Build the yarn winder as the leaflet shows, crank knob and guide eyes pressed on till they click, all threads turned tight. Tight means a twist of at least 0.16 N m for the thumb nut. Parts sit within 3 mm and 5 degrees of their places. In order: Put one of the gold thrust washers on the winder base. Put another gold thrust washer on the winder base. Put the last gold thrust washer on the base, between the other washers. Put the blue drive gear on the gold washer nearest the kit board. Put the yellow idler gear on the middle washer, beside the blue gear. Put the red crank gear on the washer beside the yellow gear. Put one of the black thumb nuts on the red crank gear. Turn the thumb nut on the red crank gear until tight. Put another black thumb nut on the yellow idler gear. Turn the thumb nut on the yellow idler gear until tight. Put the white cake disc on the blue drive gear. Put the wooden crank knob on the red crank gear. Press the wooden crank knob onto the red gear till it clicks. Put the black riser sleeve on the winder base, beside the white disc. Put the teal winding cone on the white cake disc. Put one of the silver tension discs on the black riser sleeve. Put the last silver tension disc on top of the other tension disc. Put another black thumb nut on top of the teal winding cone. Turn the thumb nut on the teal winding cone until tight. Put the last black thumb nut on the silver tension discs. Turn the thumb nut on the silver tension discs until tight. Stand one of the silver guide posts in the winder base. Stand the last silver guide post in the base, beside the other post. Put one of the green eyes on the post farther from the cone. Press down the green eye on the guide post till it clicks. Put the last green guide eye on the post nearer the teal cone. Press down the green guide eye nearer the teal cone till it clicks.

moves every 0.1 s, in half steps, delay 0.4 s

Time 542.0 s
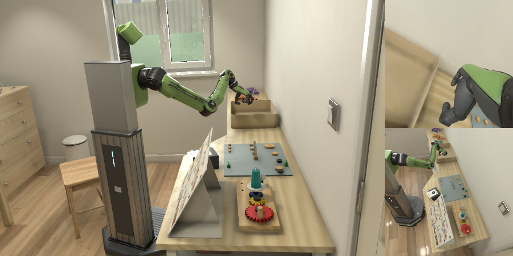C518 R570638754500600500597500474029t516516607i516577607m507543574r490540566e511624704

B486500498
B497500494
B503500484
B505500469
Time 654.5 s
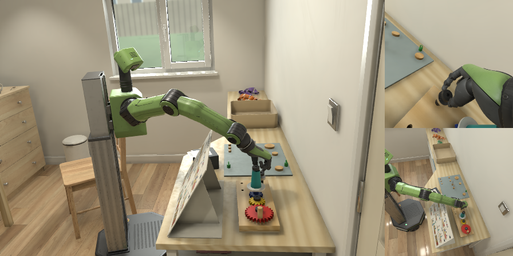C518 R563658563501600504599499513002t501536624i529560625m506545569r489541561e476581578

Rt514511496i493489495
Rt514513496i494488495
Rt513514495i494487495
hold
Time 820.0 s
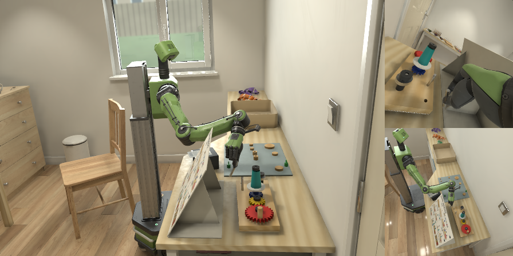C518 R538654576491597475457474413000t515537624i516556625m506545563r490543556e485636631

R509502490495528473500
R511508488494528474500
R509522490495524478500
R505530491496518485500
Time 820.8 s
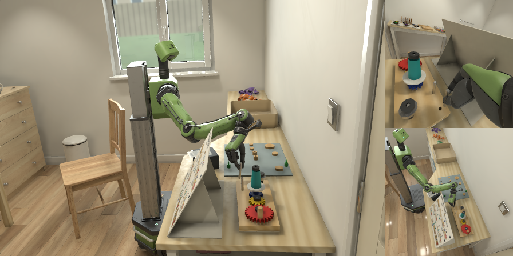C518 R542655571517594470421495439000t515537624i516556625m506545563r490543556e491634633

R501500502500502497500
R501502502499506496500
R501504502498508494500
R500504503498508494500
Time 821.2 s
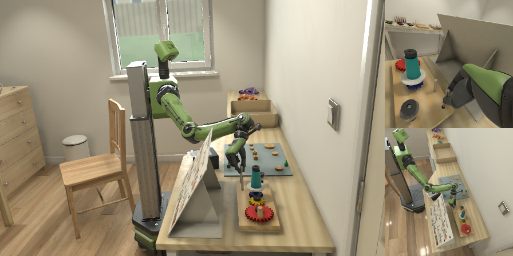C518 R543658570519593467418497443000t515537624i516556625m506545563r490543556e491636634

hold
hold
hold
R500500500499502498500
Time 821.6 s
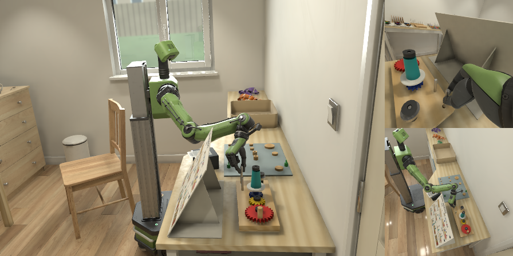C518 R543658570520592466416498446000t515537624i516556625m506545563r490543556e492636634

R500502500497504497500
hold
hold
hold
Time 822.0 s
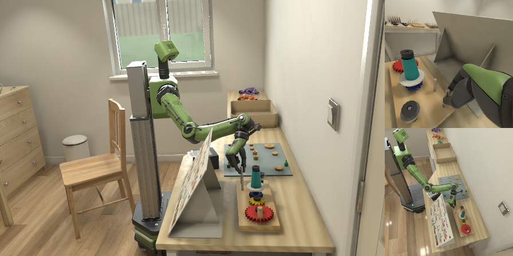C518 R543659571521591465415499448000t515537624i516556625m506545563r490543556e492636634

R500500503
hold
R500502503
R500502500
R500502500
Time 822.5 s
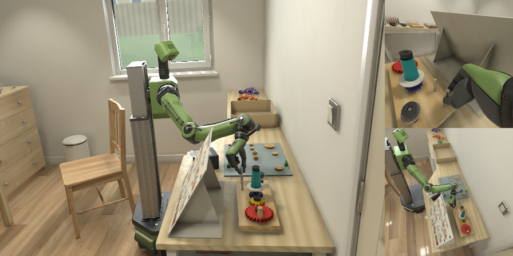C518 R543659570521591464414500449000t515537624i516556625m506545563r490543556e492636634

Rt503511497i501490497
hold
hold
hold
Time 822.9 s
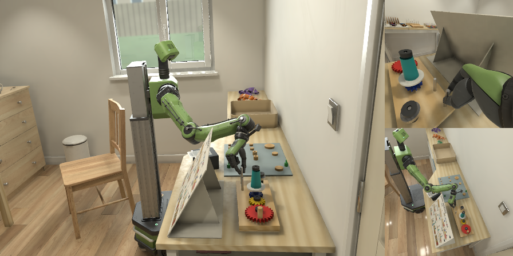C518 R543660571521591464414500449000t515537624i516556625m506545563r490543556e492636635

R500498500
hold
hold
R500500500
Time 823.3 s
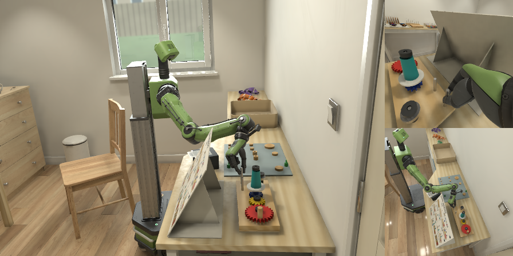C518 R543660571521591464414500449000t516537625i516557626m506545563r490543556e492637635

R500502500
hold
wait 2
R500502503
R500506503
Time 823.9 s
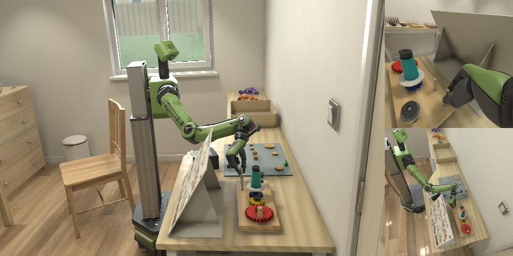C518 R543660570521591464414500449000t516537625i516557626m506545563r490543556e492637635

R501508502
R500510500499502498500
R498510501
R498510501t501510496i502489496
R501508502
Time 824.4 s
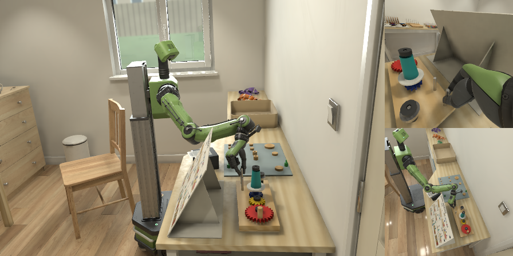C518 R543661571521591464414500449000t516537625i516557626m506545563r490543556e492637635

R501508502
R500506503
hold
R498500501500500500500
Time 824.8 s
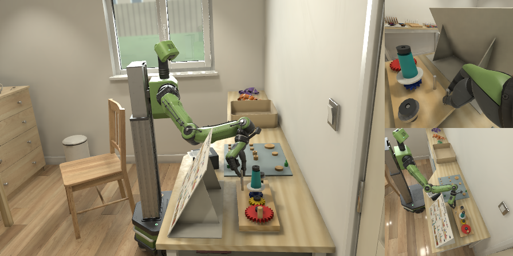C518 R543663571521590463413500450000t516537624i516556626m506545563r490543556e491638635

hold
R500500500
hold
hold
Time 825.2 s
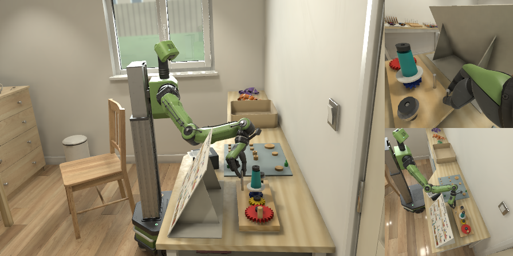C518 R543664571521590463413500450000t515536624i516556626m506545563r490543556e491638635

hold
R500502500
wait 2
Rt501508498i501493498
Rt500503499i500497499
Rt500499500i500501500
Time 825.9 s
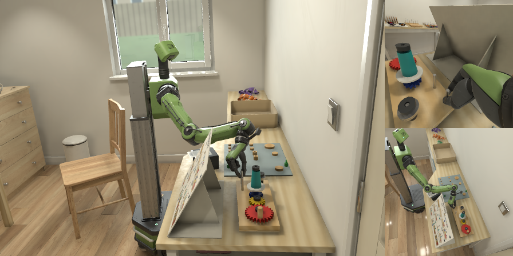C518 R543664571521590463413500450000t515536624i516556626m506545563r490543556e491638635

Rt500498500i500502500
Rt500497500i500503500
Rt500496500i499504500
Ri499504500
Ri499503500m500501503r500498505
Rm500499506r500499505
Rm500499504r500499505
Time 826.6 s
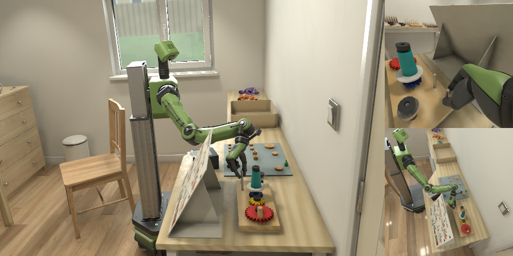C518 R543664571521590463413500450004t515533624i516559626m506545563r490543556e491638635

R500496500m500499506r500499505
R498480501m500499505r500499505
R500462503500498500500m500500505r500499504
R500452503500496500500
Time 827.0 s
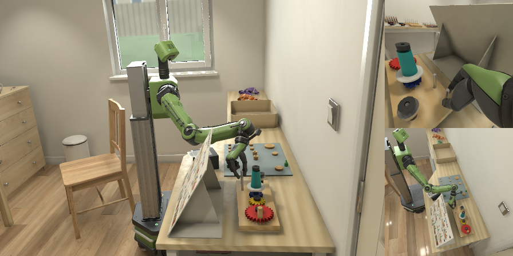C518 R543664571521590463413500450008t515531624i515563626m506544567r490542560e491638635

R500454500500494500500m500500502
R499470498
hold
hold
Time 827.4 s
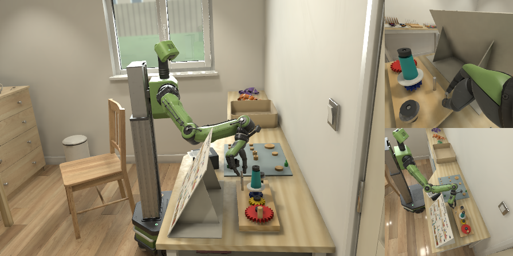C518 R543660571521590463414500449007t515531624i515563626m506544573r490541565e491637635

hold
hold
Rt500499500i500502500m500500501
Rt499490502i500513502m499501512
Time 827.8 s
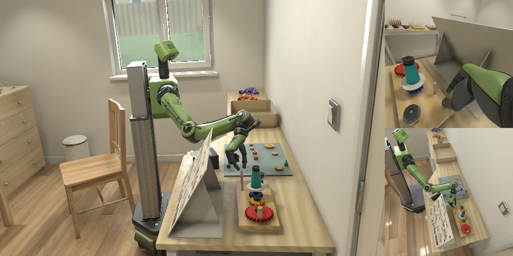C518 R543655571522590463415500448007t515531624i515563626m507543574r490540566e491635634

Rt499475502i503528502m498511532
Rt500464500i506532500m498539546
Rt501468497i506528497m498558537
Rt501480496i506517496m502546516
Rm502528502
Rt500497499
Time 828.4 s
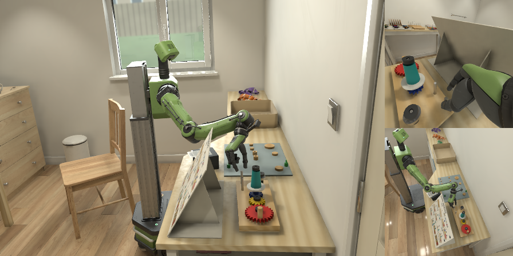C518 R543655571522590463415500448025t514520626i516577628m506544589r490540566e491635634

hold
hold
hold
hold
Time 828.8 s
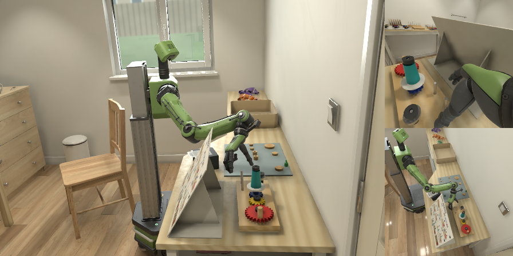C518 R543655571522590463415500448096t515489623i523605624m506601625r490540566e491635634

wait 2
R503496503500498500500t500502501i500498501m500499500
R513482510503486503500t500514501i500486501m500491500
R527470517505474506500t500516501i500484501m500488500
R539474522506466508500t500513501i500488500m500488500
R547486526506462508500i500489500m500488500
R551496527508460509500i500488500m500488500
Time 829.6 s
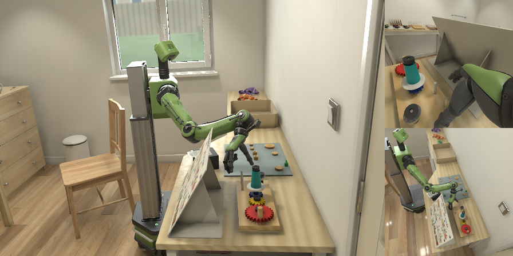C518 R543654571522591464416499446096t515489623i524605625m506605625r490540566e491635634

R551502530508462509500t500501498i500488500m500488500
R552504532506462508500t500506499i500488500m500488500
R554506533506462508500t500509499i500493500m500488500
R557508534506460508500t500510500i500495500m501493500
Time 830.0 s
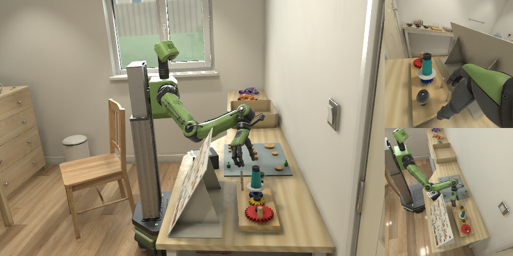C518 R552650576525593474431498427067t515505626i524585626m506589625r490540566e494634635

R555508535505462509500t500511500i500497500m501495500
R555508535504462507500t500511500i500497500m500497500
R555508538504462507500t500502500i500497500
R556510539502460509500t500505499i500495499m500495499r500500498
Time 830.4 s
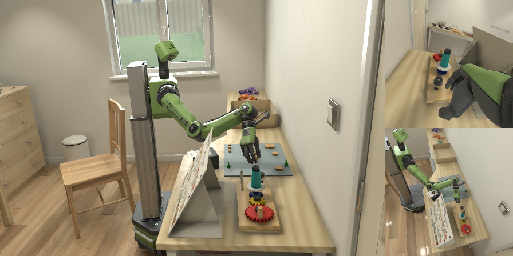C518 R562651583524596486453499411047t515511624i524572626m506574625r490540566e498636638

R556512542502460509500t500501500i500499500m500499500r500499500
R556512542502462509500t500505499i500499499m500498499r500500499
R556512542502462509500t500502500i500503500m500502500r500500501
R555512545501460507500
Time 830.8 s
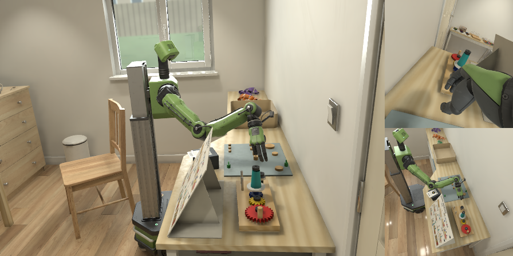C518 R573653591521598495479499402034t515520624i524569625m506570625r490540566e504637642

R555514548499460508500
R555516548499462508500
R555518548499462508500
R554524549498462507500
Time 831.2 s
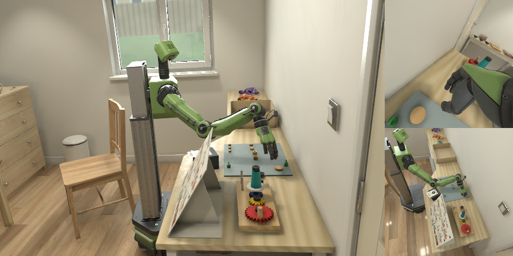C518 R584656600515599502507500400029t515524624i524568625m506568625r490540565e510638648

R550528547497466505500
R540530539497474503500
R529528528497482500500
R516518516
